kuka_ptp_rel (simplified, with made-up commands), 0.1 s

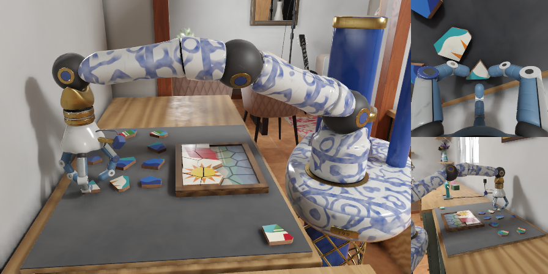R joints 39 61 -41 45 35 83 -40, 429 -501 26, 0 1 -100, 89 -46 -1, 37, tips 0 -28 132, 22 13 133, -22 13 133. Torso joints 469. Base. Camera 941 0 407, -85 -37 -37, -39 92 0

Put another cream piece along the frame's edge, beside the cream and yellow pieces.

PTP_REL {A1 -0.10, A2 0.05, A3 0.03, A4 0.07, A5 0.00, A6 -0.12, A7 0.08}
GRIP(31.1)
SET_thumb({thumb_x 0.0, thumb_y 2.3, thumb_z -1.1})
SET_index({index_x -3.7, index_y -2.5, index_z -1.0})
SET_middle({middle_x 3.9, middle_y -2.2, middle_z -1.0})
